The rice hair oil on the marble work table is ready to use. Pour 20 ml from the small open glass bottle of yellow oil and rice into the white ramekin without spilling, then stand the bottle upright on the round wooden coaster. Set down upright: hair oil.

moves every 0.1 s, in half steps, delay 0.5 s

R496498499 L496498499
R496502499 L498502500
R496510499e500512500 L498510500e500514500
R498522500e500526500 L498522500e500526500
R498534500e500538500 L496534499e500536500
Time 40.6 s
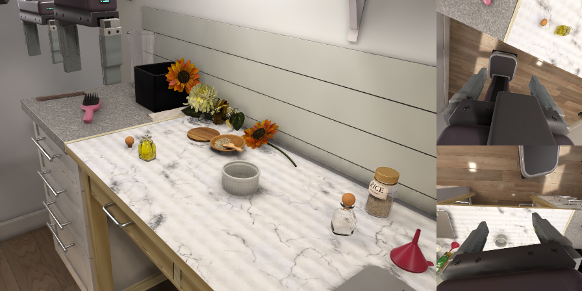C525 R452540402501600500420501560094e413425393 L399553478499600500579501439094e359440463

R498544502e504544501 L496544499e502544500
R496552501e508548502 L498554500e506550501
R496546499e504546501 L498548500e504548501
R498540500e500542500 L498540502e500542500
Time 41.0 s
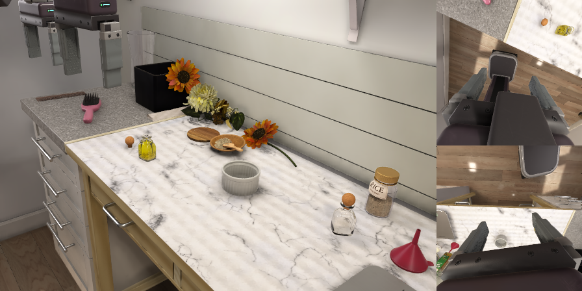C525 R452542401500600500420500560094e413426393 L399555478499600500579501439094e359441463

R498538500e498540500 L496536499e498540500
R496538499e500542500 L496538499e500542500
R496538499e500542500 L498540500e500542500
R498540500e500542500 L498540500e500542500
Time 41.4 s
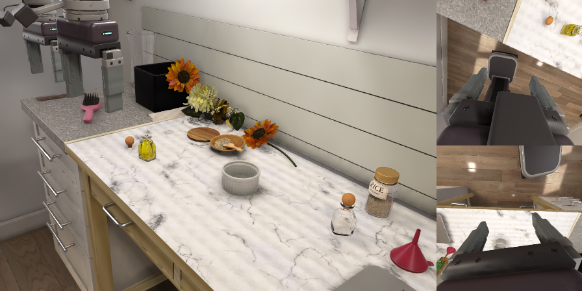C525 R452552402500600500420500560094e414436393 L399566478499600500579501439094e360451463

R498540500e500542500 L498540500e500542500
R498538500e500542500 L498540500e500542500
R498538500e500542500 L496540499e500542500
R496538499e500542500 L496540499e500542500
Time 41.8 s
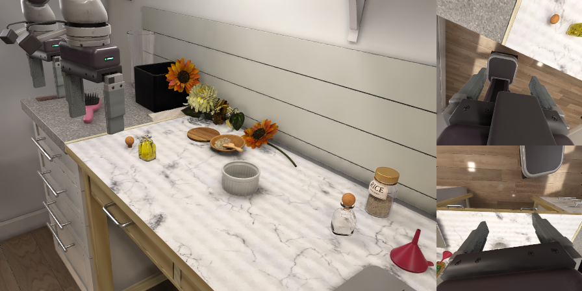C525 R452562401500600500420500560094e414447393 L398576478499600500579501439094e360462463

R496540499e500542500 L498538502e500542500
R498540500e500542500 L498540502e500542500
R498536500e498540500 L498536500e498540500
R498526500e492534498 L498528500e495534497
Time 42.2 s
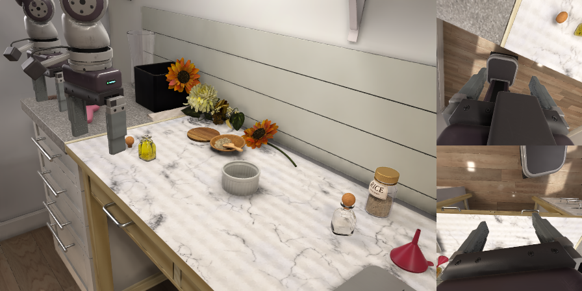C525 R452570402500600500420500560094e414454393 L399584478499600500579501439094e360469463

R496514499e492522498 L498514500
hold
hold
hold
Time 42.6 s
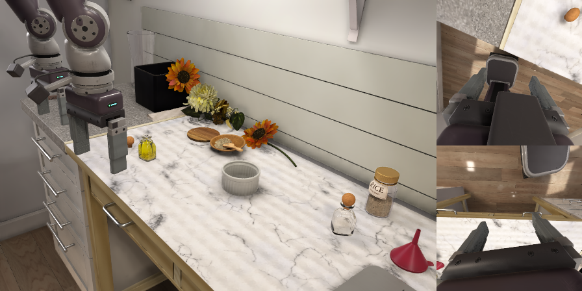C525 R452580401500600500420500560094e414465393 L399594478499600500579501439094e359480463

hold
hold
R497498505500504500500
R499498514500510500500
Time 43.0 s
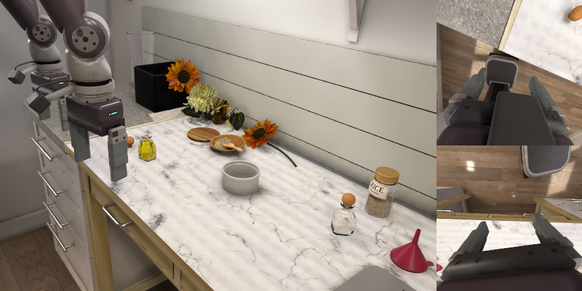C525 R452582401501600500420500560094e413468393 L399595478499600500579501439094e359483463

R500500527500518500500
R500502537500526500500
R501502545500532498500
R500500549500536498500
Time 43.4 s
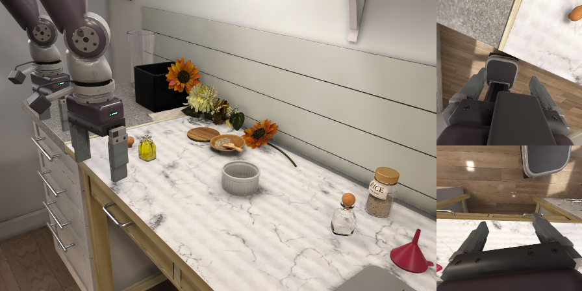C525 R452582402500600500420500561094e413468393 L399595478499600500579501439094e359483463

R499500551500538500500
R501502551500538500500
R502502549502538500500
R502502547502538500500
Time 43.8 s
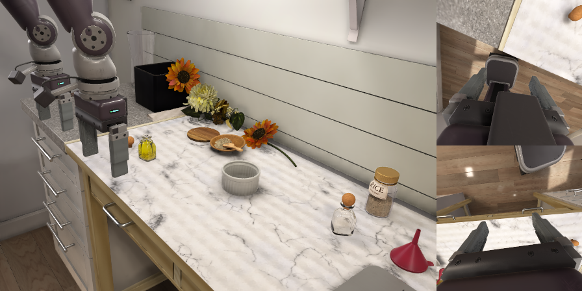C525 R452583408500600500431501572094e414469396 L399595478499600500579501439094e359483463

R500500547500540500500
R499500545500540502500
R501502545502538502500
R501502543502538500500
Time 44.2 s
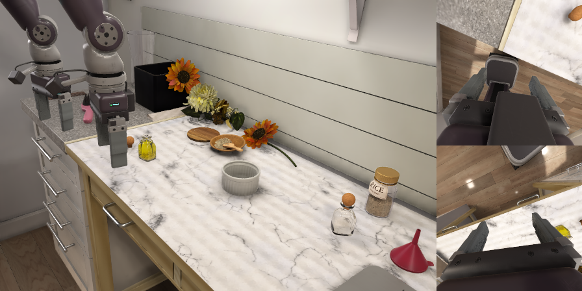C525 R453583419500600499454501589094e415470402 L399595478499600500579501439094e359483463

R500502541502538502500
R500502539502538502500
R500502539502538502500
R498502538502538502500
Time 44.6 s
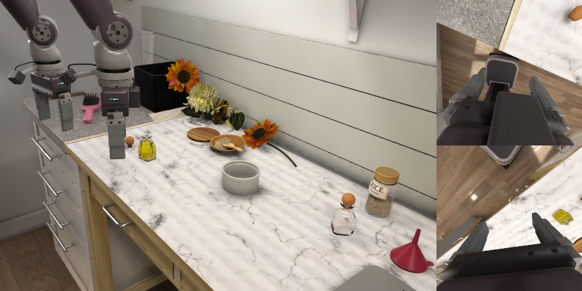C525 R453584429499600499482501598094e416472407 L399595478499600500579501439094e359483463

R498500536502538502500
R500502537504538503500
R499502535503538505500
R499502533503538505500
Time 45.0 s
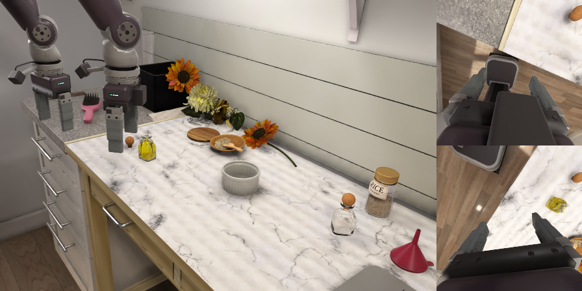C525 R454585440497600500515500599094e418476413 L399595478499600500579501439094e359483463

R499502533504538503500
R500502531504538503500
R500502531505538505500
R500502529505538505500
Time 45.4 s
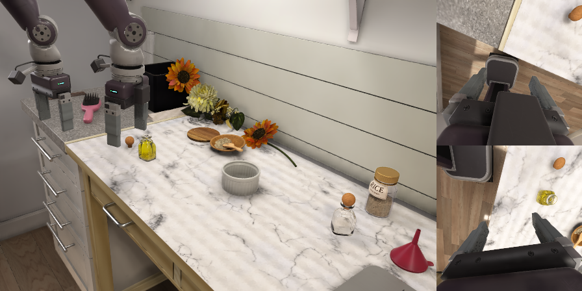C525 R454585448494600503542500591094e419478417 L399595478499600500579501439094e359483463

R498502528505538503500
R499502526507538504500
R499502524507538504500
R501502525507538504500
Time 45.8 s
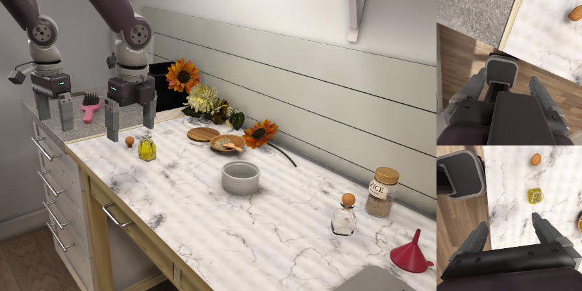C525 R455586454493600506564500577094e420480419 L399595478499600500579501439094e359483463

R501502523509538504500
R499502522509538504500
R500502520510536502500
R500504518510536500500
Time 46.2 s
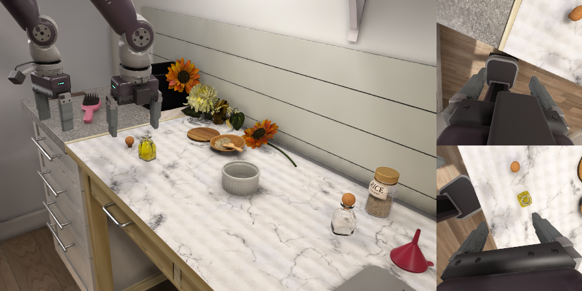C525 R455587460492599513583500555094e421482421 L399596478499600500579501439094e359483463

R500502518510538500500
R501502516510538500500
R501504515510536500500
R501504515512536501500
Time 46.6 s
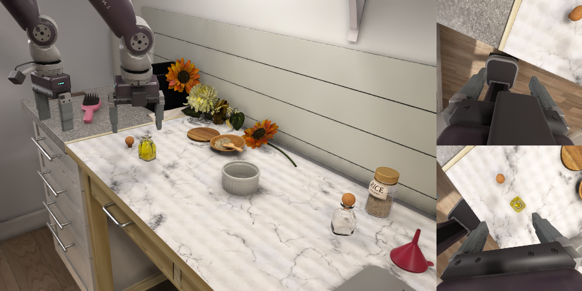C525 R455588465493597521596500529094e421483421 L399596478499600500579501439094e359483463

R501502513513536499500
R502502511513536497471
R502502509513536495500
R502502509511536494500
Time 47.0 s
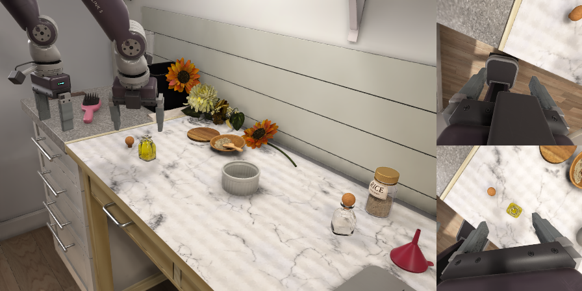C525 R456589469500595530600500501094e421483422 L399596478499600500579501439094e359483463

R503502507511536494500
R503502505513536495500
R504502503512536492500
R502502502512534490500
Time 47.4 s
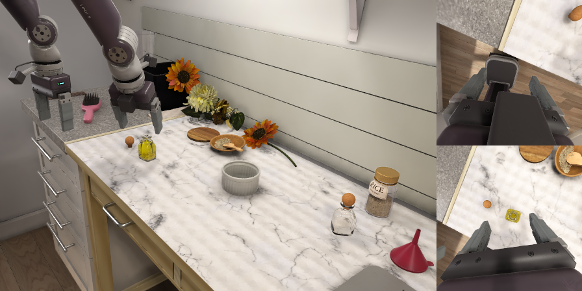C525 R457590472510592538597500474069e419483421 L399596478499600500579501439094e359483463

R502502500510528492500
R500502498508522493500
R500502498505516495500
R498500500503510496500
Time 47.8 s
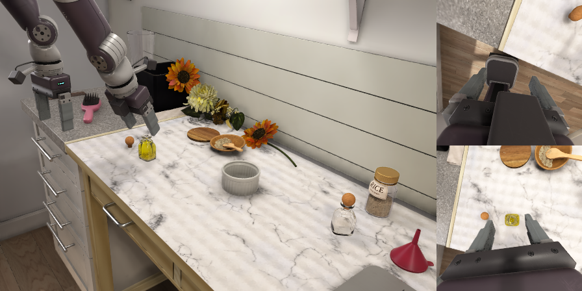C525 R458592474526587541584500446065e412487419 L399596478499600500579501439094e359483463

R498498500
hold
hold
hold
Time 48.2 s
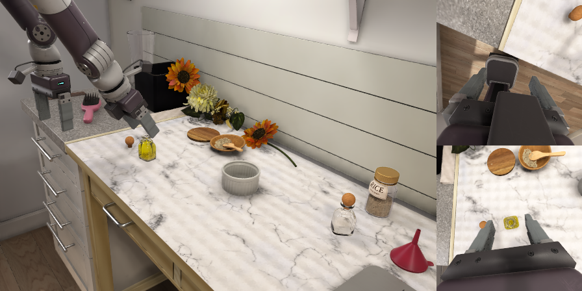C525 R459592474538583541574500432065e406492416 L399596478499600500579501439094e359483463

hold
hold
R496496499
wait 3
R498504500500498500497
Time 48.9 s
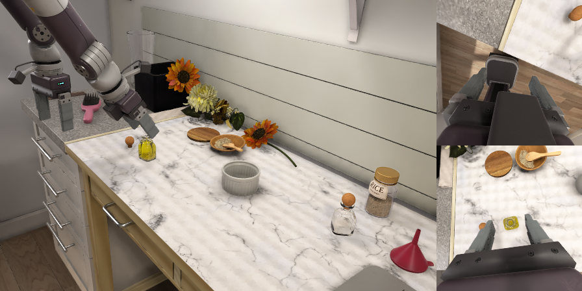C525 R459592474539583541572500431065e405493416 L399596478499600500579501439094e359483463

R500512502500496500496
R503524505502492498500
R503534507502490498497
R503542505500492498500
R500548502500494498497
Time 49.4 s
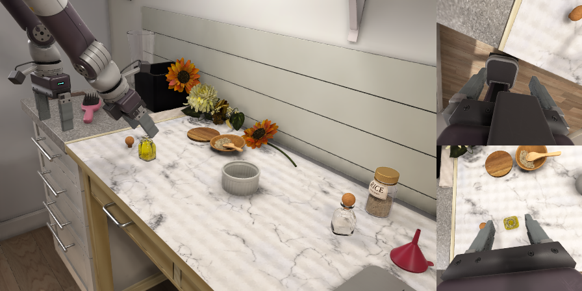C525 R459592474539583541572500431065e405493416 L399596478499600500579501439094e359483463

R498544502
R498534500500500500497
R498522500500500500500
R498512500
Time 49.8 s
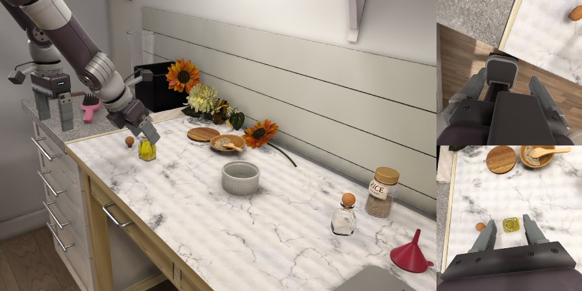C525 R460598475537582544576500435058e406499416 L399595478499600500579501439094e359483463

hold
hold
hold
R498498500500500500497
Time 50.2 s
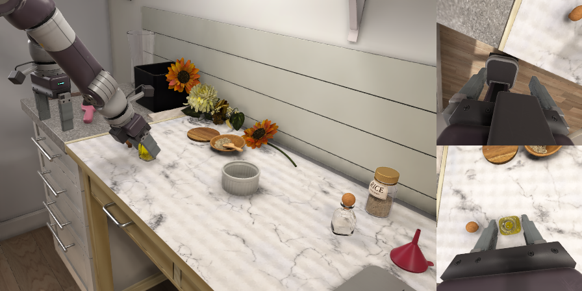C525 R460608475536582544577500437052e406509416 L399595478499600500579501439094e359483463

R498498500500500500496
hold
R496498497500500500497
hold
R498498500500500500497
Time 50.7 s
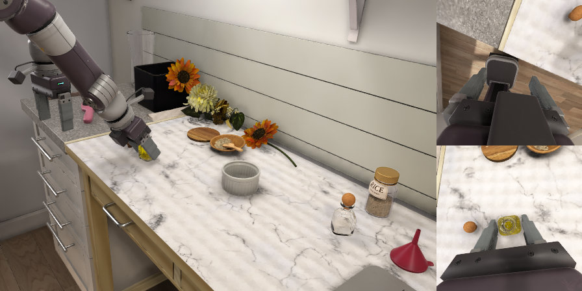C525 R460609475536582544578500437052e406510416 L399596478499600500579501439094e359483463

hold
R498498500500500498497
hold
R498498500500500500500
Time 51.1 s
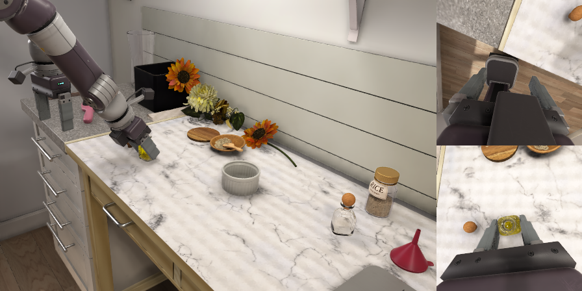C525 R460609475536582544578500437045e406510416 L399596478499600500579501439094e359483463

R498498500500500500496
R498498500500500500509
hold
hold
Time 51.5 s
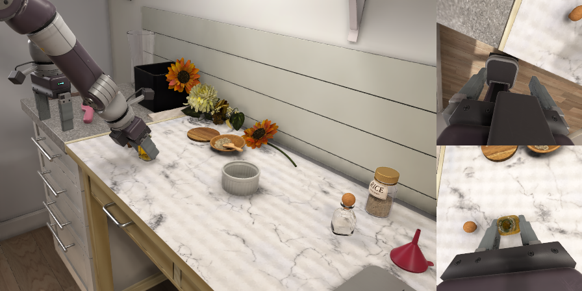C525 R460609475536582544578500437041e406511415 L399596478499600500579501439094e359483463

hold
hold
hold
hold
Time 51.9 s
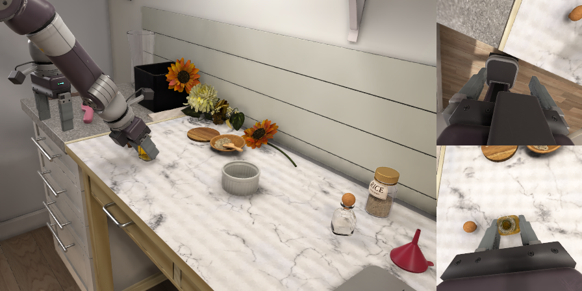C525 R460609475536582544578500437042e406511416 L399596478499600500579501439094e359483463

hold
hold
hold
hold
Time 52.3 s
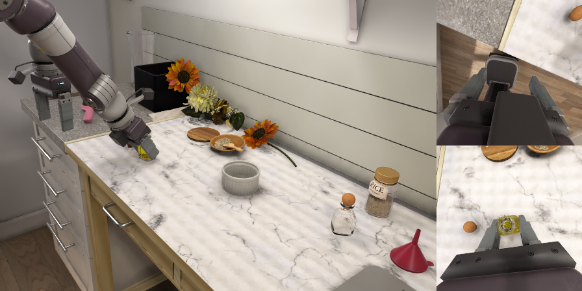C525 R460609475536582544578500437042e406511416 L399596478499600500579501439094e359483463

hold
hold
hold
hold
